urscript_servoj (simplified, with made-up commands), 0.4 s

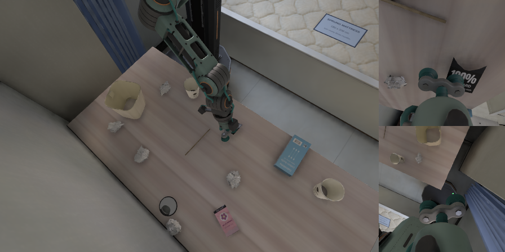R joints 150 6 66 87 63 -61 141, 455 5 440, 2 16 -99, 61 -78 -11, 40. L joints 100 4 -63 91 -41 -2 83, 479 629 38, 9 37 -92, -100 2 -9, 0. Torso joints 585. Camera 729 741 780, -22 -32 -92, -65 75 -10
right: servoj([2.6238, 0.1044, 1.1548, 1.5126, 1.0999, -1.0609, 2.4536])
right: rq_move(0)
left: servoj([1.7487, 0.0706, -1.0992, 1.5902, -0.7134, -0.0331, 1.4430])
left: rq_move(255)
set_torso([0.585])

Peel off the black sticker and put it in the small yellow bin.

right: servoj([2.6246, 0.1047, 1.1543, 1.5123, 1.1002, -1.0619, 2.4527])
left: servoj([1.8790, -0.0018, -1.1293, 1.6804, -0.7580, -0.0922, 1.4493])
